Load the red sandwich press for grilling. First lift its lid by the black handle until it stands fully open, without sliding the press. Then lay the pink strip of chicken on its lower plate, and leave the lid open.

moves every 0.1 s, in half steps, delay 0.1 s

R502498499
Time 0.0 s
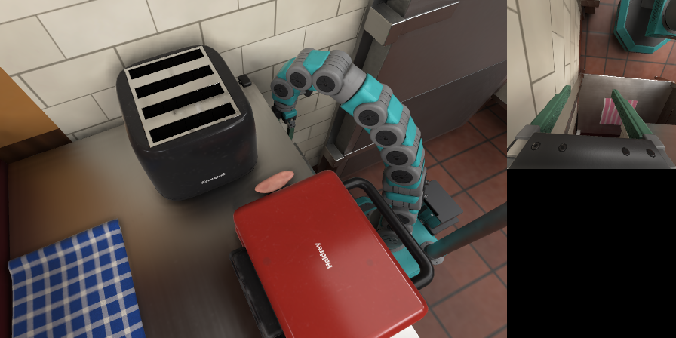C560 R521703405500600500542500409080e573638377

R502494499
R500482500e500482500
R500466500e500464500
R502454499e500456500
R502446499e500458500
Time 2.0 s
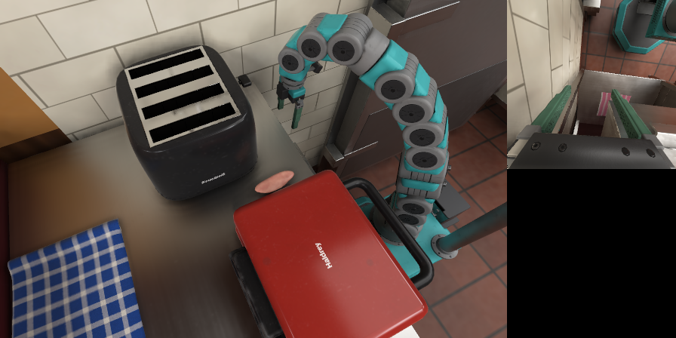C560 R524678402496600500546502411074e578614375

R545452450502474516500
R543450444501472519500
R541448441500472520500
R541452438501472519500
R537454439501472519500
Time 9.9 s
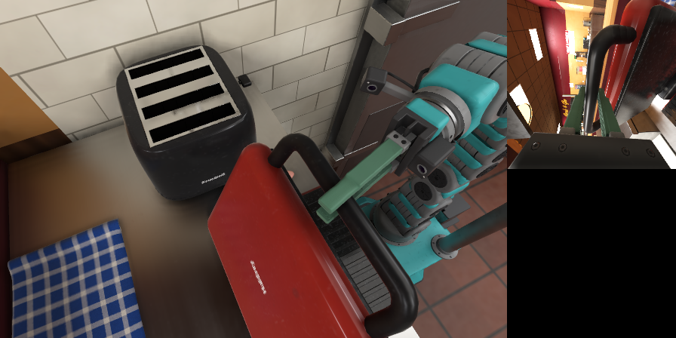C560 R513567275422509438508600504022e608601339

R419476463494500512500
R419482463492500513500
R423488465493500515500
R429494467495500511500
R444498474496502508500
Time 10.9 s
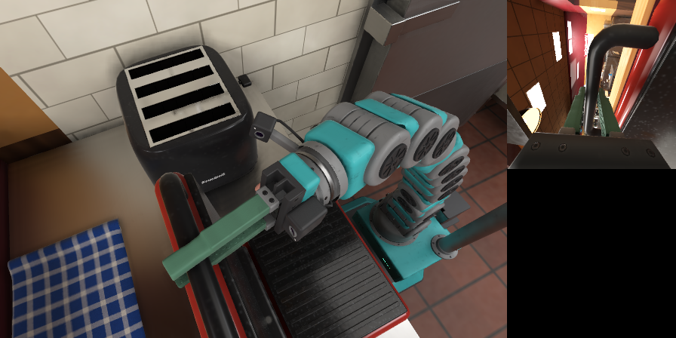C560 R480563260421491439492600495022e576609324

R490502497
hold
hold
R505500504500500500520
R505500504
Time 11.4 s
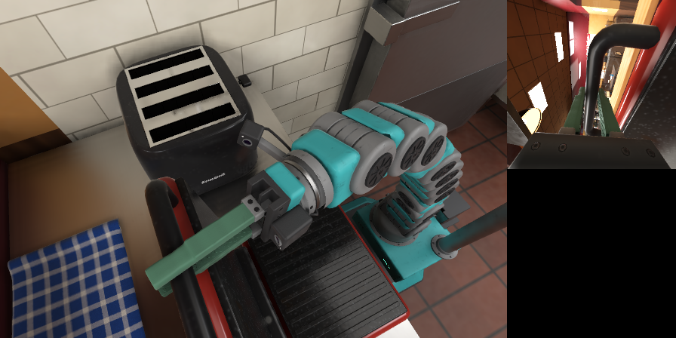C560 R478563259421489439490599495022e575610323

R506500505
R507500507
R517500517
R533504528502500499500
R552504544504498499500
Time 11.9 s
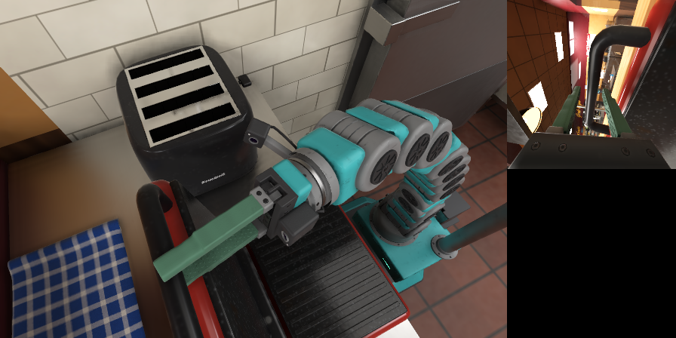C560 R483564262422489439490599495042e581608327

R560510553509498499500
R558518552520496500500
R548526549531492502500
R535538549537490500500
R535540551537490500500
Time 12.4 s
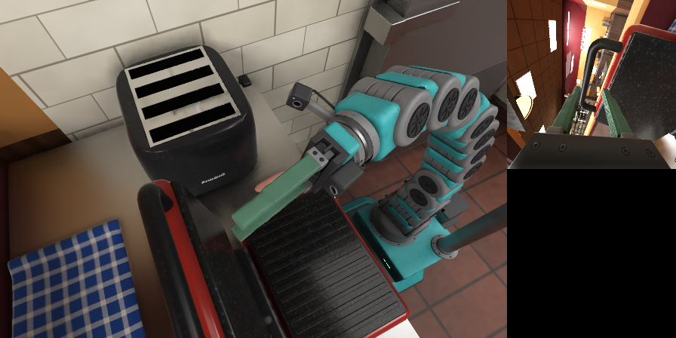C560 R497570276425501434488598515042e595604344

R532546554536490501500
R530552555536490501500
R528556556537490500500
R527554557537490500500
R525558558537490500500
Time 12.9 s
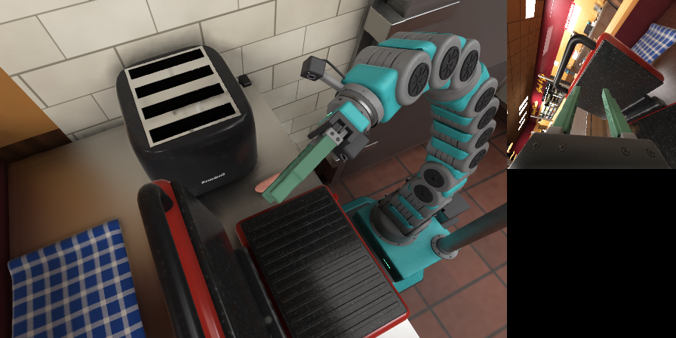C560 R506585291431522431482587546042e600605357

R523562560537490500500
R522562558534490500500
R522562558536488499500e511500519
R521558559537488500500e511498515
R520560558537490500500e507502517
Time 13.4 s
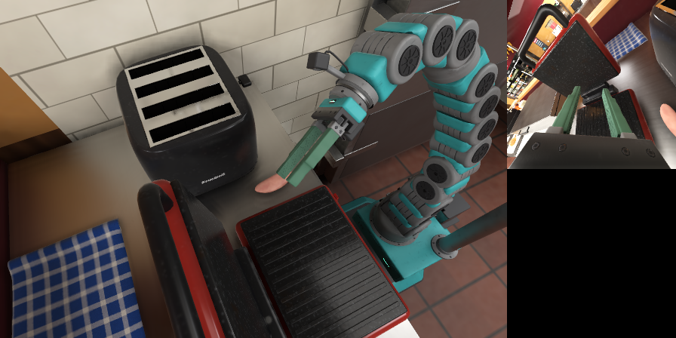C560 R511601305437542435476569568042e604605364

R520560558537490500500e506502515
R517558557534488500500e507502513
R512550548530490500500e503500510
R511542539527492500500e496506518
R510536535524492500500e487512527
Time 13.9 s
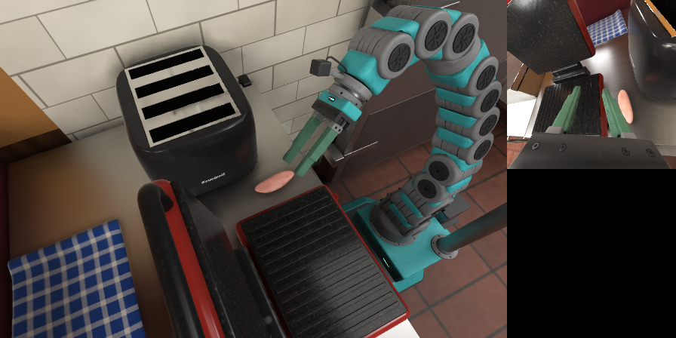C560 R516617320442560445467545583042e607606370

R507540534526492498500e481514531
R505542534527492500500e478516531
R505540534527492500500e477516529
R503542532529492499500e472516526
R504542529532492499500e472516523
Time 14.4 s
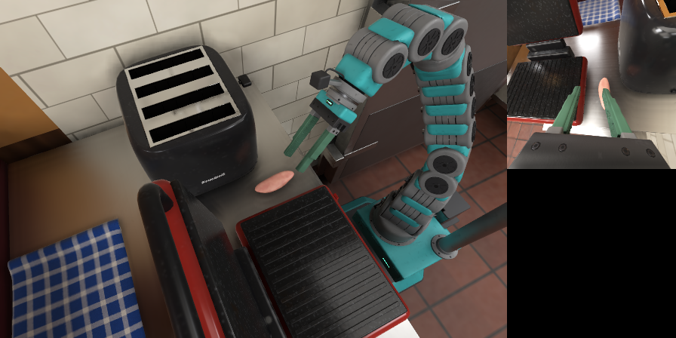C560 R518629330446573458459521589042e601612381

R502540523532492499500e468516513
R500536517529492499500e466514507
R498528511523492498500e470510500
R498518504516494498500e479506495
Re490502497
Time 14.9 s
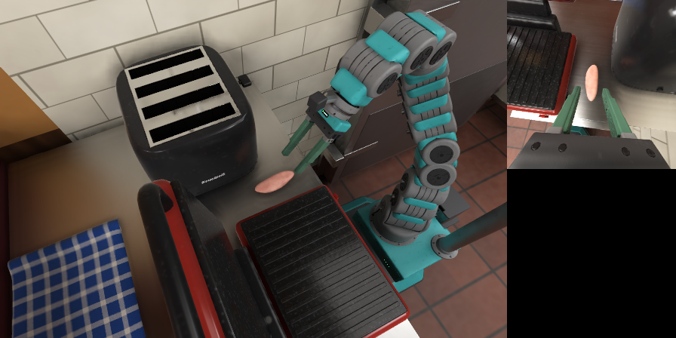C560 R518638335448580471453502588042e594615384

R502502499503500500500
hold
R500498500
R499500498500500500516
R493514493500504500500
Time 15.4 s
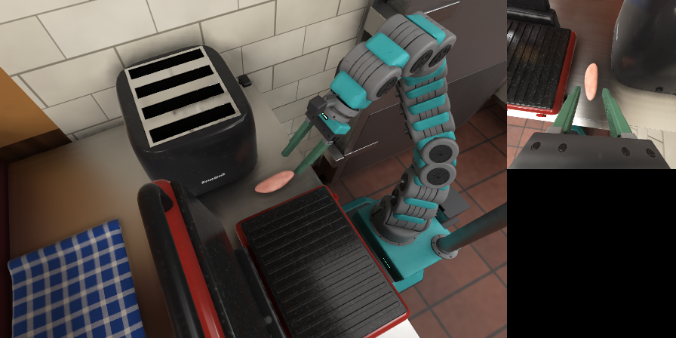C560 R518638335448581472453500588042e593616384

R485530489500508500500
R477544485500510500500
R473550483500512500500
R475540486498510501500
R481528491497506500500
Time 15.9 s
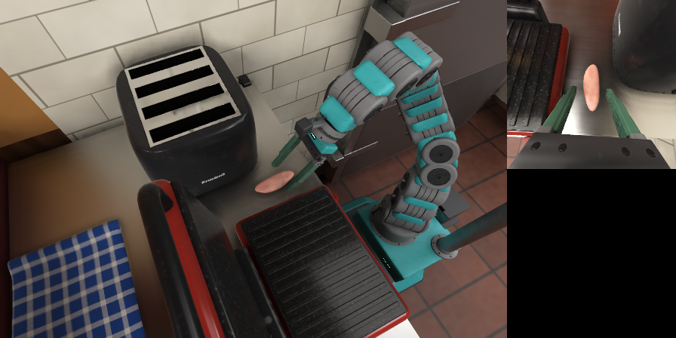C560 R512649331446581477461499592058e590619382

R485522493
R486518495
R492510496
hold
hold
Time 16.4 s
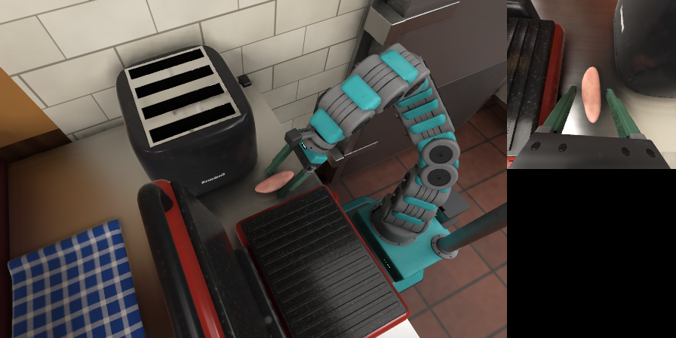C560 R509654330446581477462500592058e588622381

hold
hold
hold
R504500499
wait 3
R502498499500502500497
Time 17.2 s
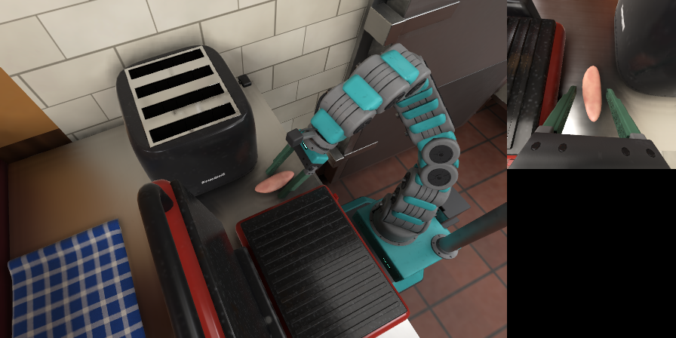C560 R509654330446581477462501592058e588622382

hold
R500500500
hold
R500500500500498500497
hold
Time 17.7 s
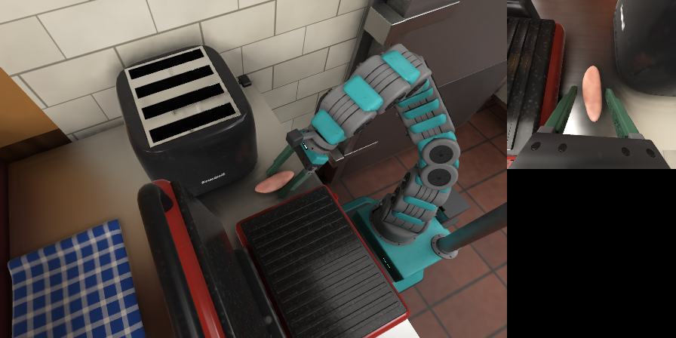C560 R509654330446581478463501593052e588622381

R500498500500500500497
hold
R502500499500500500497
hold
R500500500500500500497
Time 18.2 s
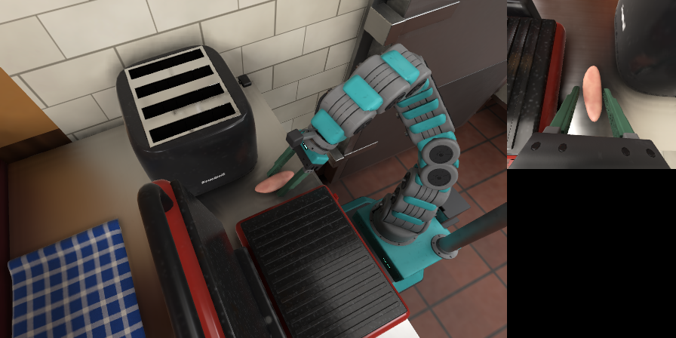C560 R509654329446581477462501593046e588622381

hold
R500498500500500500497
hold
R500500500500500500497
hold
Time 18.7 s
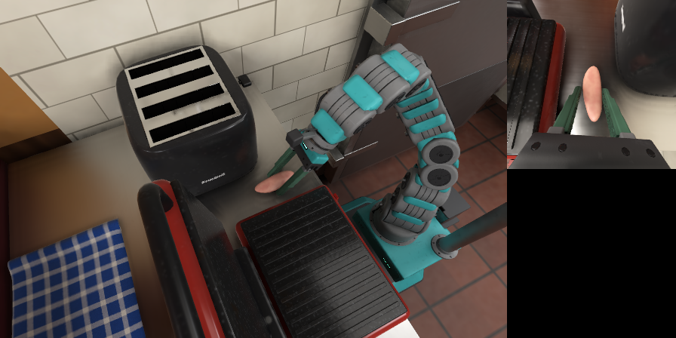C560 R509654329446581477462501593039e588622381

hold
R500500500500500500497
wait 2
R500494500
R502478499
R503458498501502502500
R505438496498504504500
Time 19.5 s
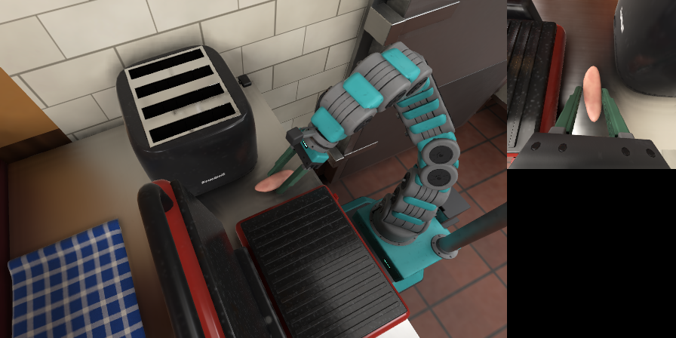C560 R509652330446581477462501593038e588621381

R509422489496504505500
R518414474497504507500
R528422453497504507500
R534440431496504505500
R534462414498502501500
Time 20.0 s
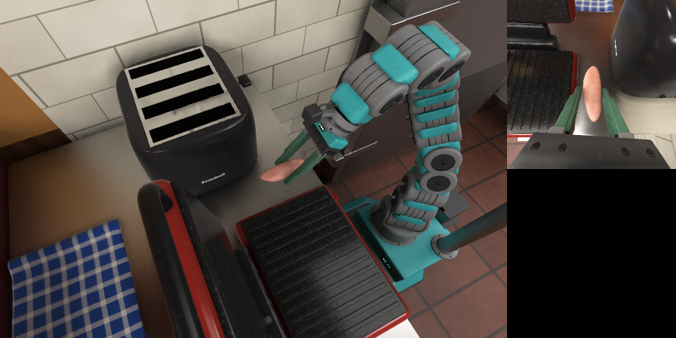C560 R514631324442578477465502594038e594610370

R533484407502498499500
R534502404503496498500
R534512404503498498500
R531516410502498496500
R527520418502496496500
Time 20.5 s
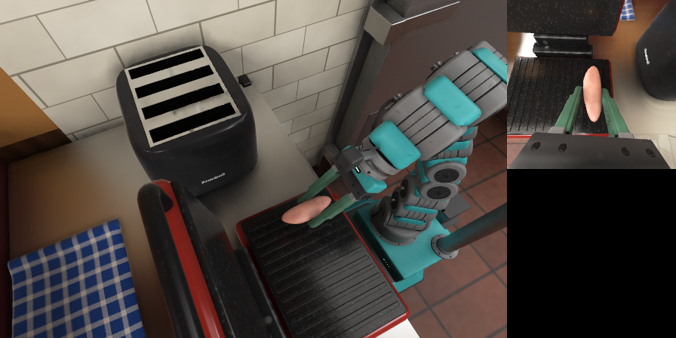C560 R523627298443579478465501594038e598604350

R522520432502496496500
R518514453e494504472
R512508472499498498500e494506485
R505504489
hold
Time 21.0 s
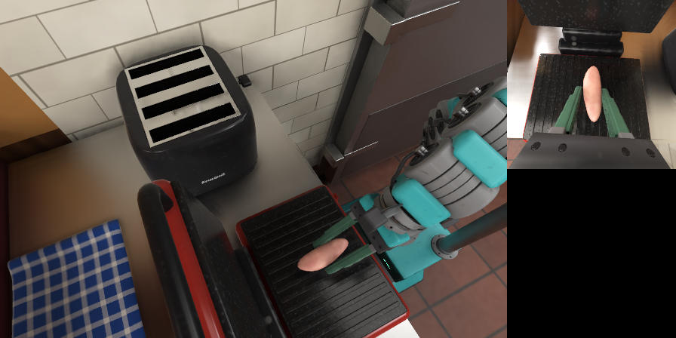C560 R529632281446581478463500593038e598605338

hold
hold
hold
R501498504
hold
hold
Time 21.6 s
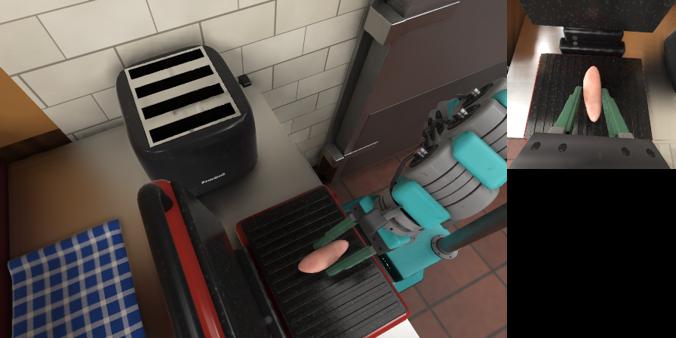C560 R529632281446581478462500593038e598605338

R500498503
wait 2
R501512504
R501526504
R501528504
R501524504
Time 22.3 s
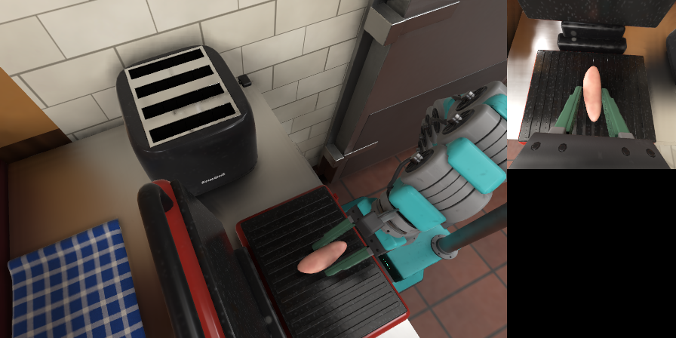C560 R529636281445581478463500593038e598606340

R501516502500498500500
hold
R500500503
hold
R500500503500500500523
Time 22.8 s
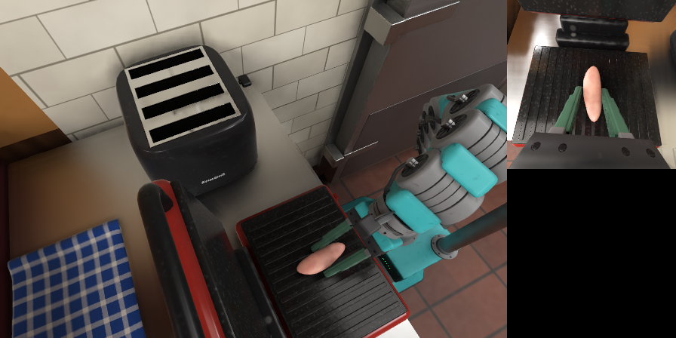C560 R529639281445581477462500592038e597607343

R500498503
hold
hold
hold
hold
hold
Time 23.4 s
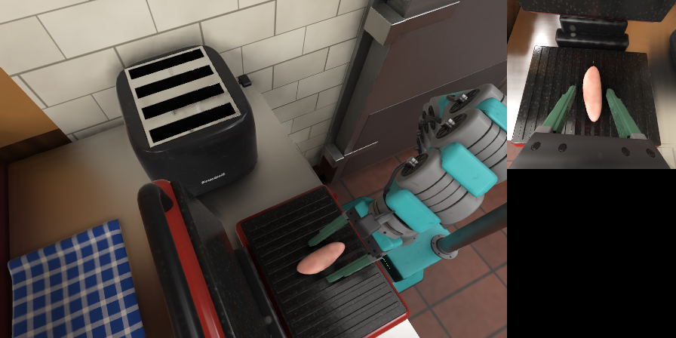C560 R529639282445581478462500592061e597607343

R501498502
R502496503
R509484506
R519472509
R531456515498500501500
R539444523496500505500
